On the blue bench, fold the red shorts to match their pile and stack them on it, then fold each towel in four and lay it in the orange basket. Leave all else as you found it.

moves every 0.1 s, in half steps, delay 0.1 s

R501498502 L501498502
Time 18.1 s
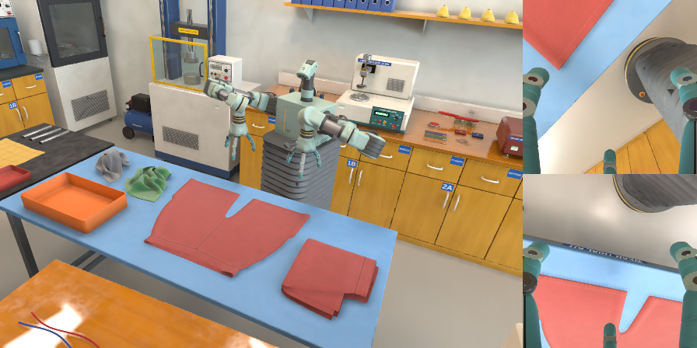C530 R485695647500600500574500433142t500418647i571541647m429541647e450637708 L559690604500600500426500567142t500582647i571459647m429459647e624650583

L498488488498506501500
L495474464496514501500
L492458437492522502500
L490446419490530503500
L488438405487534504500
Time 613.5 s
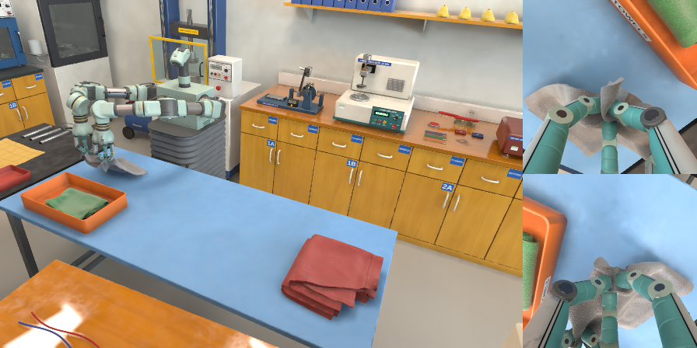C530 R303703639501600492552506585006t500495645i510509646m487507645e282652711 L331703625492600496432492427008t500505646i511491647m486491642e404643642

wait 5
R504498501
hold
hold
R504504492498500501500 L503502491498500501500
R504510480496500501500 L504508480494500502500
R505518469494502502500 L504514467492500501500
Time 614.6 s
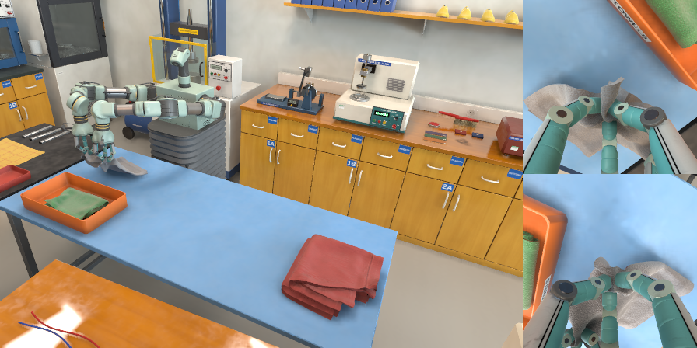C530 R304703639501600492552506585006t500495645i510509646m487507645e283652711 L331703625492600496432492427008t500505646i511491647m486491642e405643642

R505522465494502502500 L504520461490500501500
R505524465492502502500 L505522458489498499500
R503526465492502502500 L504524461487498500500
R504528467492502502500 L505526463490498501500
R505530469494502502500 L503530465490500503500
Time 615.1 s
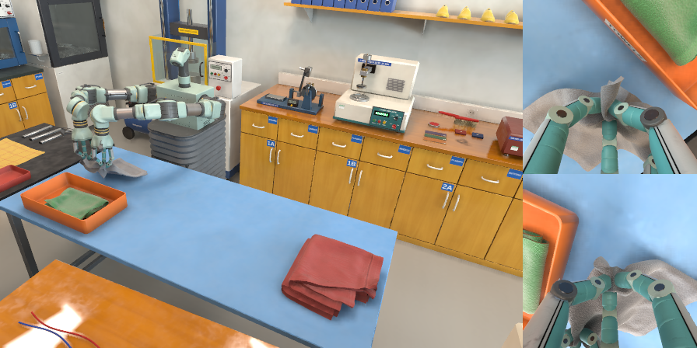C530 R304707632500599488553510584006t500495645i510509646m487507645e285655707 L331708617492599490432487428007t500505646i511491647m486491642e404646641

R505532471494502502500 L504534467492500502500
R506534473496502501500m535480469 L504538467492500502500
R505534477496504501500 L504538473
R503534484 L504538480495500504500
R503532497501502502500 L503536495500502500500
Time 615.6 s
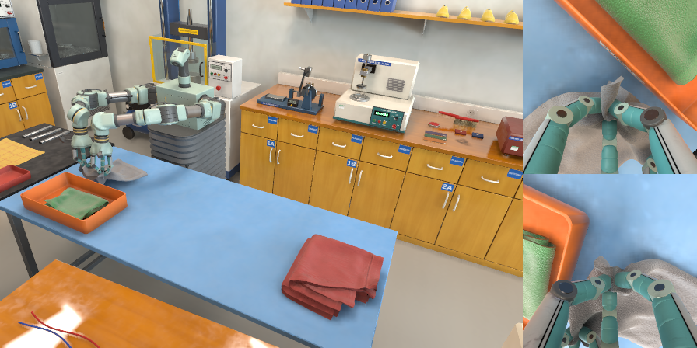C530 R305714626499599485554513583006t500495645i510509646m487507645e287660703 L331714610491598485432483428007t500505646i511491647m486492642e404650640

R501530508504502501500 L501532508504502499500
R497526522508502498500 L498530526509502495500
R493526532510502497500 L495526535509502495500
R493522536510502497500 L494524540511502494500
R493520538510504497500 L494524540511502494500
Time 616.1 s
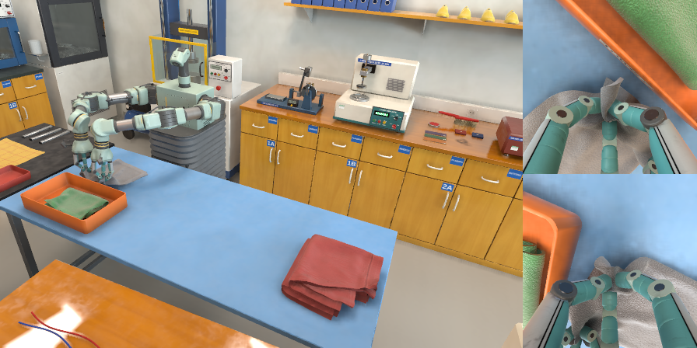C530 R304720627499599488555510583006t500495645i510509646m487507645e287663703 L330721612492599488432486429007t500505646i511491647m486492642e402655640

R495518535510504497500 L497522537511502494500
R495516531510504497500 L497518537511500494500
R495514529510504497500 L499516534511500496500
R494512527510504497500 L498514532511500496500
R496510527508504498500 L499512528511500496500
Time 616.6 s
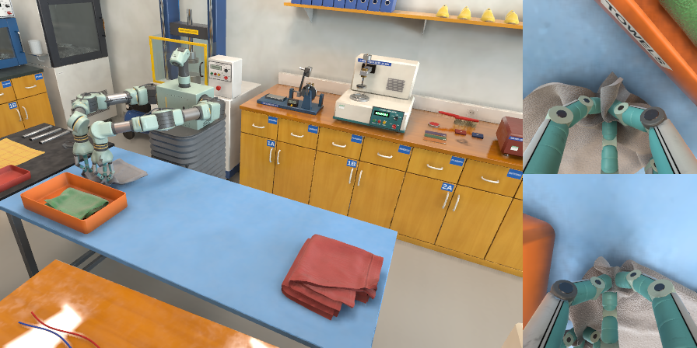C530 R303724634501600494557504582006t500495645i511509646m487507645e285665706 L329726619496600495430493428007t500505646i511491647m486491642e399658642

R497508524508502498500 L498510526510500497500
R499506517 L500506519508500498500
hold
hold
hold
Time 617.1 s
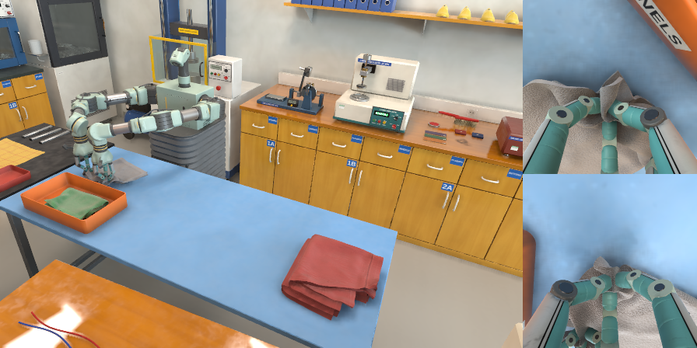C530 R301727638503600498559500581006t500495645i511509646m487507645e283665708 L328728623498600501430499428007t500505646i510491647m486491642e396660644

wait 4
R503496501
Lt500472479i463524466m526515481
Lt500484489i475517482m518511491
L504498501t500504498i496505496m505503501
Lt500510500i503501499m501500504
Lt500509500m501499504
Lt500507501i502498500m501499503
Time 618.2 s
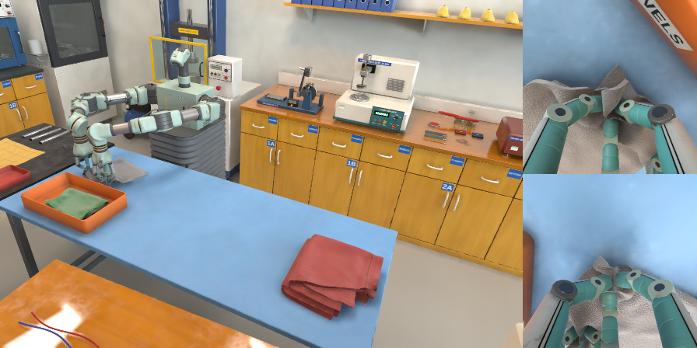C530 R301727638503600499559499581006t500495645i511509646m487507645e283665708 L328728623498600501430500428013t500513646i513493646m486492646e396660644

L504496501t500508500i505496500m497497502
Lt500504500i505496500m496497501
Lt500501500m496496501
Li501499500m496497500
L504498501t500503500i502499500m493496500
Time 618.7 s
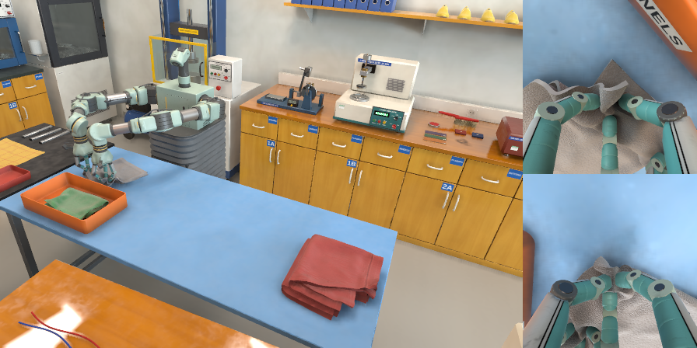C530 R301727638503600499559499581006t500495645i511509646m487507645e283665708 L328728623498600501430500428024t500520647i518489646m484490648e396660644

L504496501m493496499
L506496500t500507500i505497500m490494499
L506496500
L506492500t500504500i505498500m493496500
L504486501
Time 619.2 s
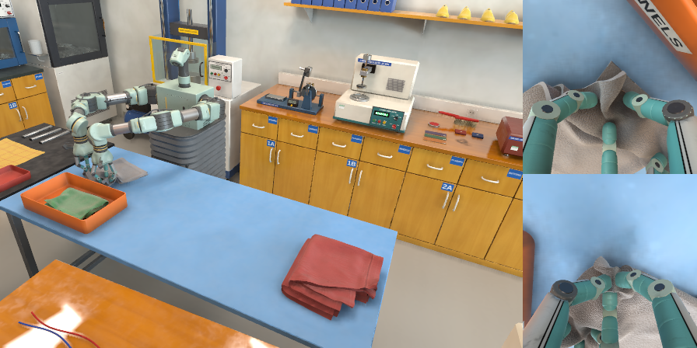C530 R301727638503600499559499581006t500495645i511509646m487507645e283665708 L328728622498600501430500428039t500527647i522487646m474484646e397660644

L504476501t500502500i502499500m496498500
L504468499
L506464498t500502500i502499500m500501500
L506464498m503502501
L508470498500502500500i501499500
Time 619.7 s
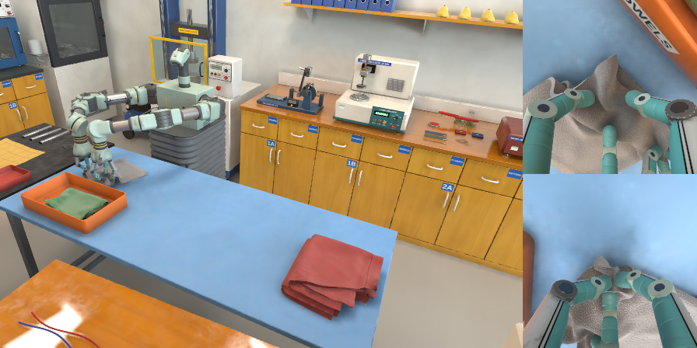C530 R301727638503600499559499581006t500495645i511509646m487507645e283665708 L329723622498600501430499428046t500529647i525486646m471483646e397657644

L507476496497506499500t500499500i499500500m499500500
L509482495497510499500t500494498i494503498m504502498
L508488493499512498500t500499500i499500500m502501500
L510490491499514498500t500499500i499501500m503502500
L509492489499514498500t500502501i502499501m501501501
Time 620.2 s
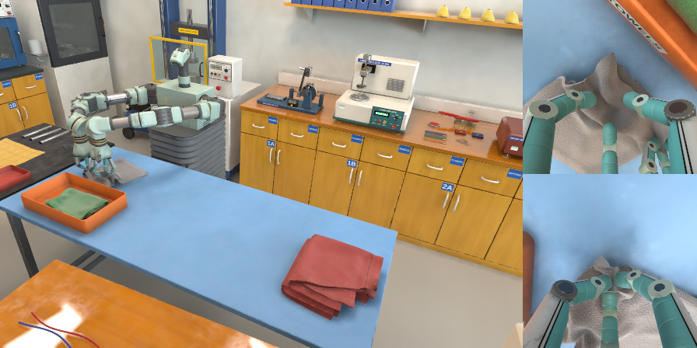C530 R301727638503600499559499581006t500495645i511509646m487507645e283665708 L329720620499600500427499432040t500527646i523487646m474485646e397655644

L509494489
hold
hold
L504496501500502500500
hold
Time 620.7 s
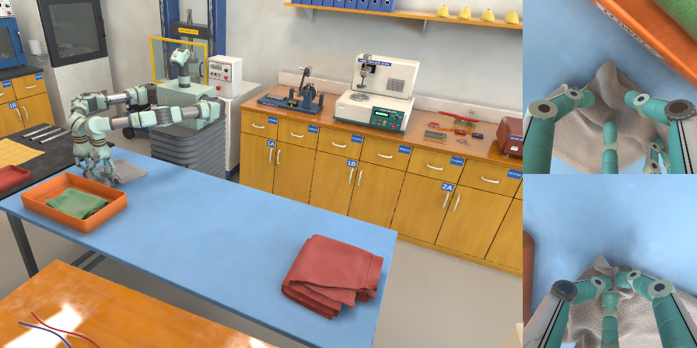C530 R301727638503600499559499581006t500495645i511509646m487507645e283665708 L330719619500600500423500436041t500528647i524486646m475486647e396654645

hold
L505498503
hold
Lt500501500i501499500m499499500
L504506501
L506516498498498501500t500502500i501499500
L506528498498496501500
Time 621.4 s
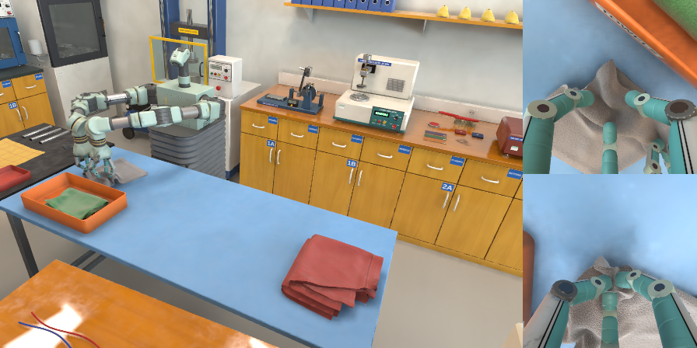C530 R301727638503600499559499581006t500495645i511509646m487507645e283665708 L330720618500600500423500436042t500529647i525485646m474485647e396655645

L506534498i501500500
L506536498500496500500
L504536501
L504534501
L503532503
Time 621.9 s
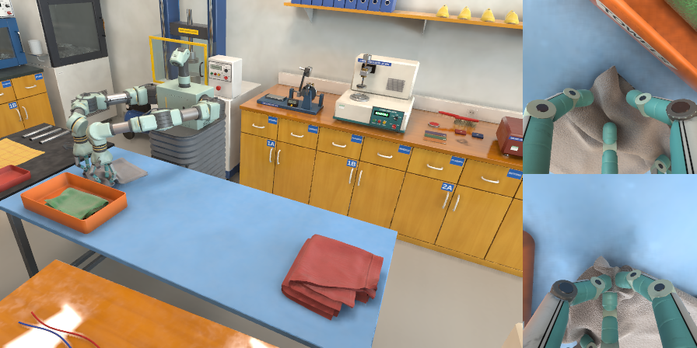C530 R301727638503600499559499581006t500495645i511509646m487507645e283665708 L330726618500600500424500435044t500530647i526485646m474485647e396658644

L505520503
hold
L505502503
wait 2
L503502501
hold
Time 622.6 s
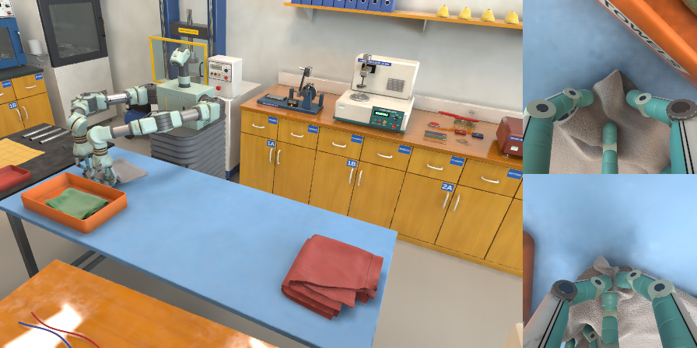C530 R301727638503600499559499581006t500495645i511509646m487507645e283665708 L330730618500600500425500434044t500530647i526485646m474485647e396661644

L503504503
L505504503m499500500
hold
hold
L504504501
hold
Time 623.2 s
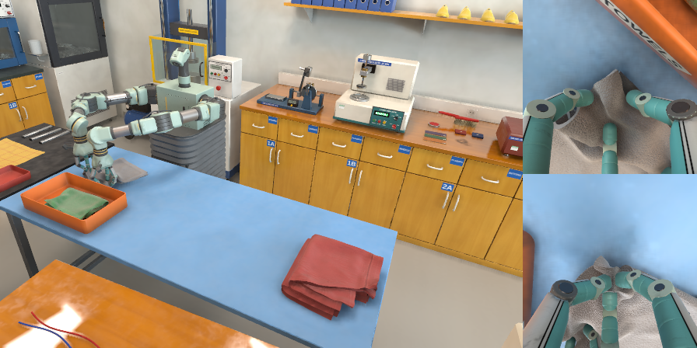C530 R301727638503600499559499581006t500495645i511509646m487507645e283665707 L330731618500600500425500434044t500530647i526485646m474485646e396662644

hold
L503504503
Lm500500501
hold
L504504501m499500502
hold
L504504501
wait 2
L504506501500500500500
L504508501504500501500
L504508501509500501500
L504508501511502501500
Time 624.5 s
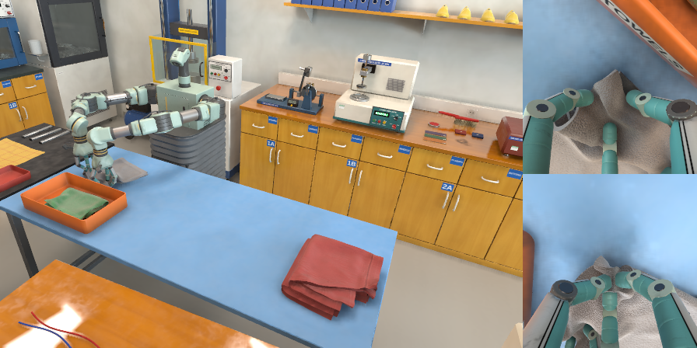C530 R301726638503600499559499581006t500495645i511509646m487507645e283666707 L330731618499600502425501434044t500530647i526485646m474485647e396662644

L504506501509502501500
Lm498499501
L505504503503500501500
hold
L505506503
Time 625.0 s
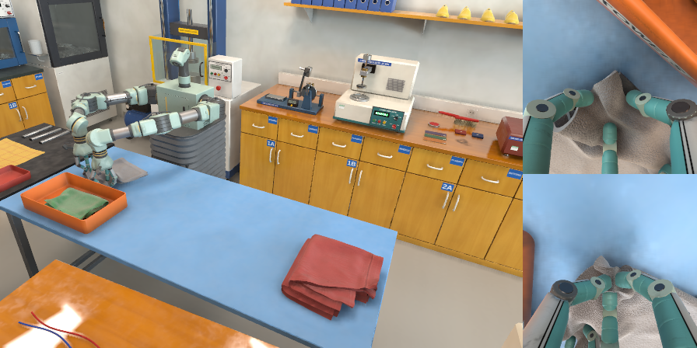C530 R301727638503600499559499581006t500495645i511509646m487507645e283666707 L330731618499600507424504435044t500530647i526485646m474485647e394664645

hold
Li501499501
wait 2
Lt500495500i496502500m504502500
L504506505i496503500
Lt500495500i496503500
Lt500495500i496503500m504502500
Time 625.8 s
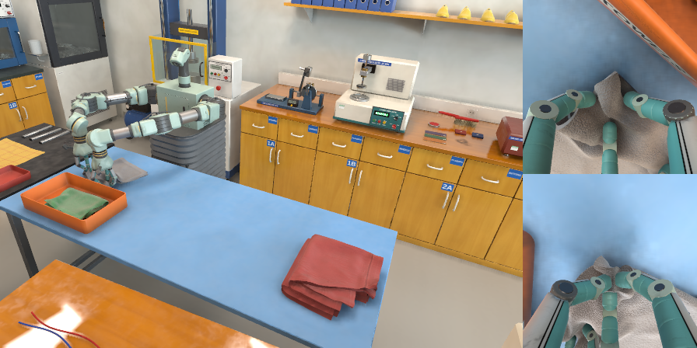C530 R301726638503600499559499581006t500495645i511509646m487507645e283665707 L330731618498600507424504435038t500526647i523487647m476486646e394664645

Lt500495500i496502500m504502500
Lt500495500i496502500
Lt500495500i496502500m504502500
Lt500495500i496502500m504502500
Lt500495500i496502500m499500500
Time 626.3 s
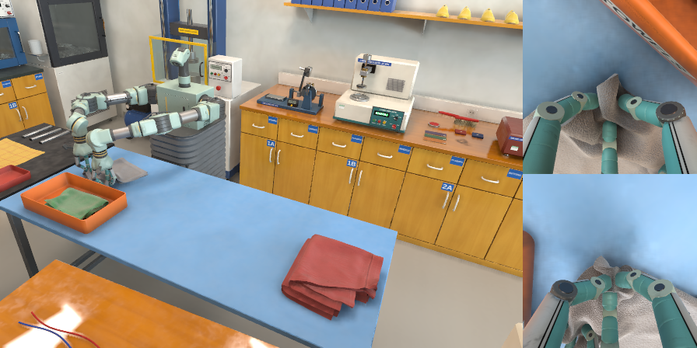C530 R301726638503600499559499581006t500495645i511509646m487507645e283665707 L330731618498600507424504435027t500519647i518490647m478487646e394664645

Lt500495500i496502500
Lt500495500i495503500
Lt500495500
L503504503t500495500i495503500m499500501
Lt500495500i495503500
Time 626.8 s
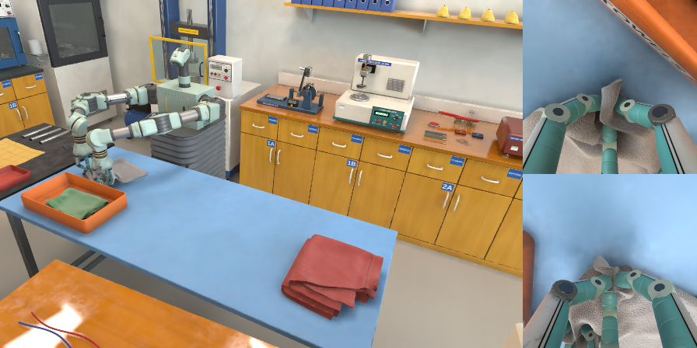C530 R301726638503600499559499581006t500495645i511509646m487507645e283665707 L330731618498600507424504435020t500512647i514492647m477487646e394664645

Lt500495500i494504499m499499501
Lt500494500i498502499
Lt500495499
Lt500486492i481512489m515509494
L506506504t500475482i467521474m530518482
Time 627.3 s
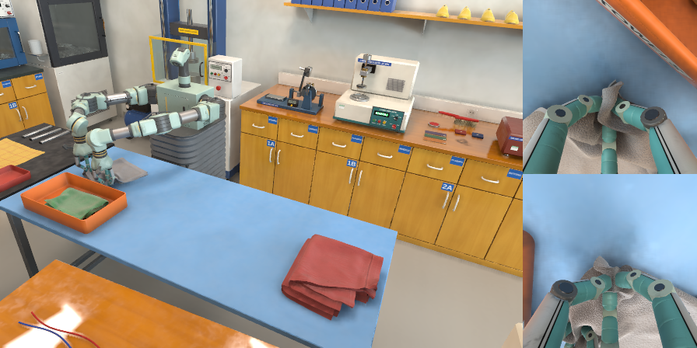C530 R301727638503600499559499581006t500495645i511509646m487507645e283665707 L330731618498600507424503435017t500508648i513491648m477486646e394664645

Lt500468475i460526461m538523471
Lm531519474
L504502505m529518475
Lm529517476
L502502508
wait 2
L502502508
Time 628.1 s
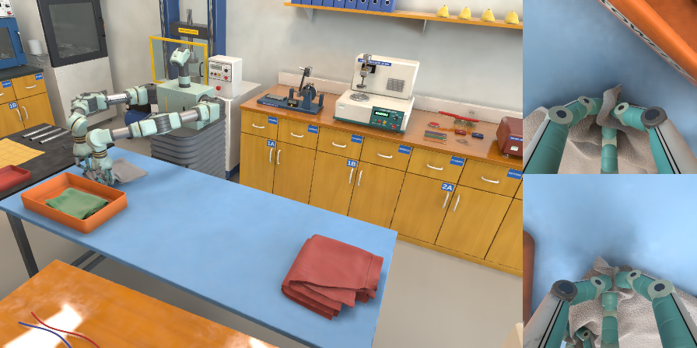C530 R301726638503600499559499581006t500495645i511509646m487507645e283665708 L330731618499600507424503435007t500505646i510491647m487492643e394664645

hold
L502502508
L502502508
L501504508
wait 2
L502502508
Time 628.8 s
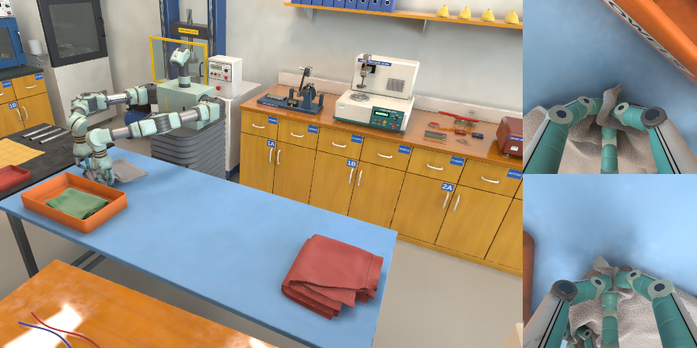C530 R301726638503600499559499581006t500495645i511509646m487507645e283665708 L329731618499600507424503435007t500505646i510491647m487492643e394664646

hold
L501502508
hold
L501504508
hold
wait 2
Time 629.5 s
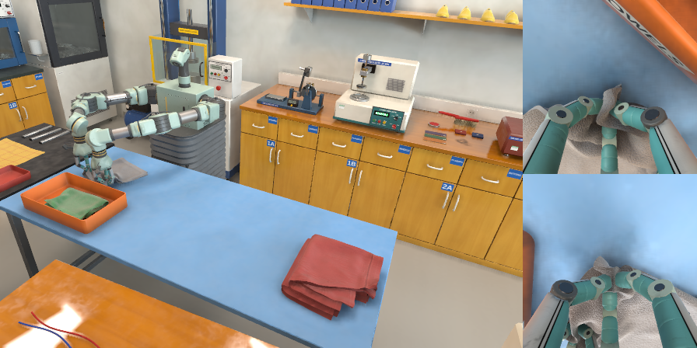C530 R301726638503600499559499581006t500495645i511509646m487507645e283665708 L329731619499600507424503435007t500505646i510491647m487492643e393664646

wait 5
R503486501 L504488507498500501500
R503472501 L504474507496498499500
R503458501501500502500 L505456509494498500500
R504450501501498502500 L507442508492496501500
R504444501499496503500 L509432508492496502500
R507440502497494503500 L511430509492496502500
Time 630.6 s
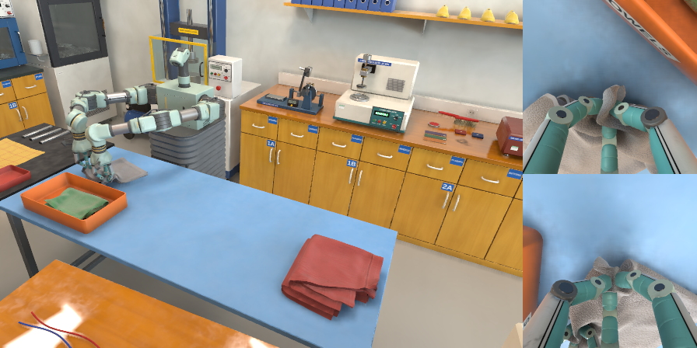C530 R301721638502600499559499581006t500495645i511509646m487507645e283662707 L329726620499600503425501434007t500505646i510491647m487492643e395660645

R507438502494494502500 L513428508495494504500
R509438501494494502500 L515428508496494506500
R511438503494492500500 L518428509496494506500
R513438502494492500500 L520428508496494506500
R516440503494492500500 L521430508497494505500
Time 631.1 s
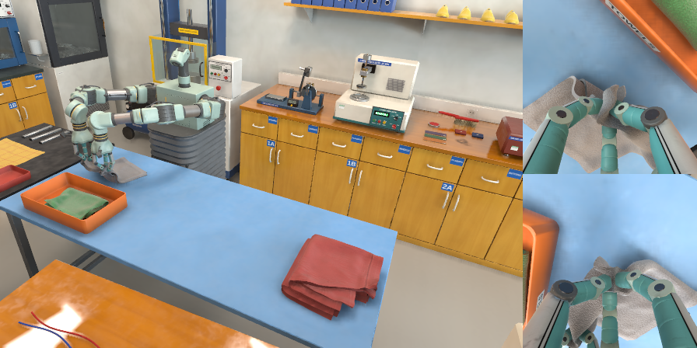C530 R302710638502600496555503584006t500495645i510509646m487507645e284656708 L331712621496600499427497431007t500505646i510491647m487492643e400650642

R516444503494494500500 L521434508497494505500
R516448503494494502500 L521440508497494505500
R515456501496494501500 L520448508
R513468502496496501500 L516464505
R509480501 L510478505
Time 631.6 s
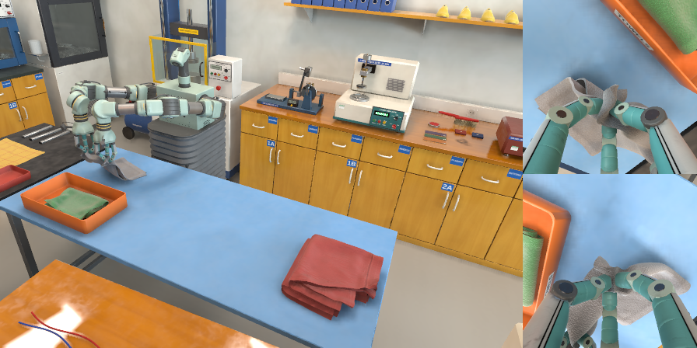C530 R305700638502600492551506586006t500495645i510509646m487507645e284650710 L334701622493600497430493429007t500505646i510491647m487492643e407641641

hold
hold
hold
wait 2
R506486506496498501500 L508486506495498504500
R510474511492496502500 L513472513492498507500
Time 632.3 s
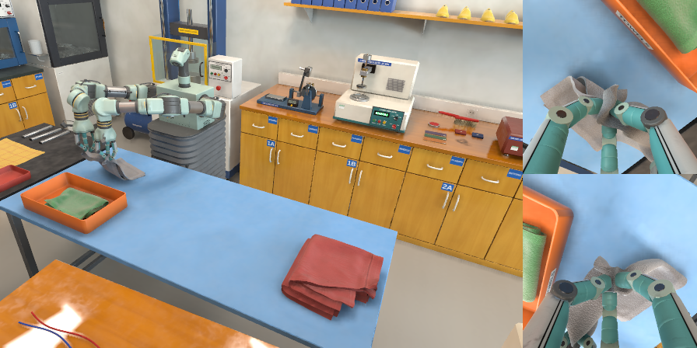C530 R305699638502600491551507586006t500495645i510509646m487507645e284649710 L335699622493600497430493429007t500505646i510491647m487492643e408640641

R513462515489494506500 L518460515489498510500
R516456516487494506500 L519454519489500510500
R515454514485492507500 L520452517489500510500
R513454513485492507500e491490518 L518450517487500511500
R513452513485492507500e492490515 L517448513487498511500
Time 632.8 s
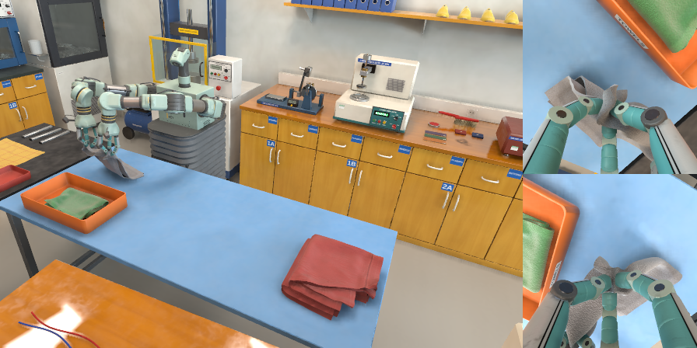C530 R307693640499599485548514587006t500495645i510509646m487507645e282646714 L337693624488599490431485429007t500505646i510491647m487492643e414635640

R512450511485492507500 L517446513485498511500
R511448509485492507500 L518444509485498511500
R513446506484492507500 L518442509485500511500
R512444504484492507500 L516442503485500511500
R513442500482494508500 L515440499485500511500
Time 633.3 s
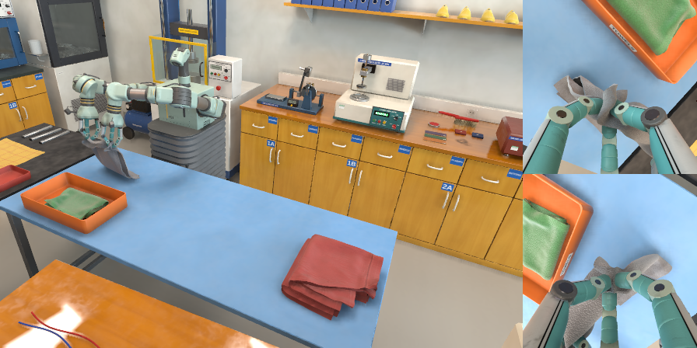C530 R309684641496597475542525587006t500495645i510509646m487507645e280643717 L340683626481596480433473430006t500506646i510491647m487492643e421628640

R511438496482496508500 L513438496485500511500
R510434492482496508500 L511432490483500512500
R509430489481498506500 L511430488482502510500
R510428484481498506500 L511426482482500510500
R508426479479498507500 L509426476482502510500
